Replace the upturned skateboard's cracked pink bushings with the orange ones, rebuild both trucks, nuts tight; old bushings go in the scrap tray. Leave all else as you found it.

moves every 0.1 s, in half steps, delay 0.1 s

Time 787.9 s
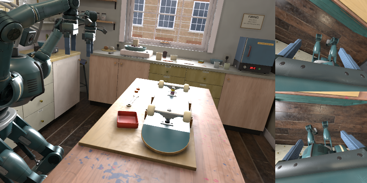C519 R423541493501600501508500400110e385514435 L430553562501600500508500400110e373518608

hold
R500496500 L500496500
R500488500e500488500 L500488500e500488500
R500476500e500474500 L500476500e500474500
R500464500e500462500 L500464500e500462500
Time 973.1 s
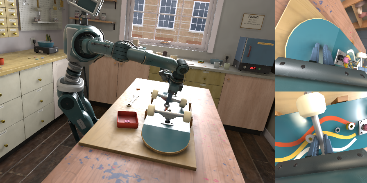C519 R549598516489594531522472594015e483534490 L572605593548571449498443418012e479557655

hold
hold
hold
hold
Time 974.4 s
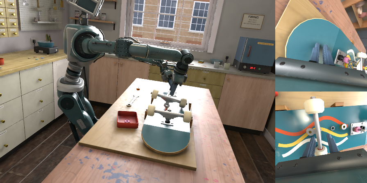C519 R552586517486596526506475597033e485530493 L572605593548572449498443418012e479557655

R522502587487444488500e537480547
R524504589488442486500
R526506590488442486500
R525504592490442485500
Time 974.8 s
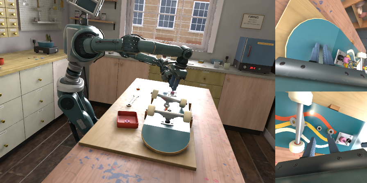C519 R556586535487599510465486593033e492527503 L572605593548572449498443418012e479557655

R525502592492444485500
R526504588494446483500
R523508573496454485500
R516512552499466490500
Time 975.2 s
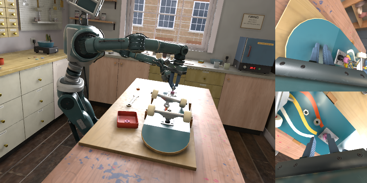C519 R562586554497600501430497571033e499525514 L572605593548572449498443418012e479557655

R509512527501480494500
R505506511500492498500
R502502502500498500500
hold
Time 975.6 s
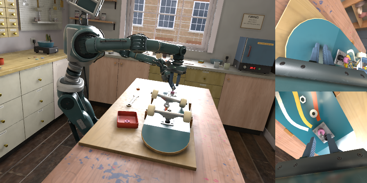C519 R563588559500600500421500561033e501526518 L572605593548572449498443418012e479557655

hold
R500516500
R502532500
R502548498
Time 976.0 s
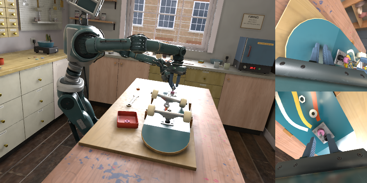C519 R563590559500600500421500561033e501527518 L572605593548572449498443418012e479557655

R500554498
R500546500
R500530500
R502514500
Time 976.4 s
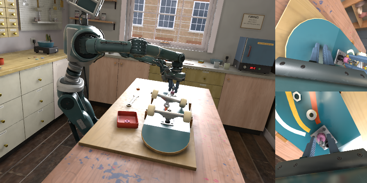C519 R563600559500600500421500561033e502531519 L572605593548572449498443418012e479557655

hold
hold
R500500500500500500467
hold
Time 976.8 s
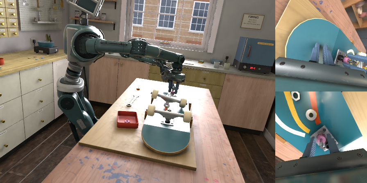C519 R563601559500600500421500561033e502532519 L572605593548572449498443418012e479557655

hold
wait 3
R502494500
R502488500
R502482500
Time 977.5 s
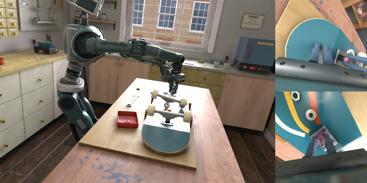C519 R563601559500600500421500561024e502532519 L572605593548572449498443418012e479557655

R500480500
hold
R502492500
hold
